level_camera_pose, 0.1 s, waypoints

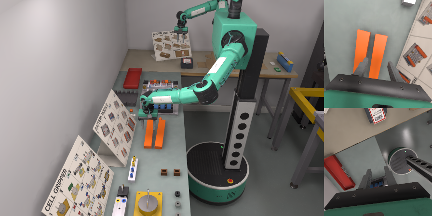R 169 706 2132, 1 100 0, 97 -1 -25, 37. L -72 947 1227, 0 100 1, -100 0 3, 57. Base. Camera 1056, 1 55 84, 100 -1 0
R542676783501600500597499475037 L482737557500600501400500503057 B500500500

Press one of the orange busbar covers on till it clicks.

R542676783500600500597500475037 L482737557500600500400500503057
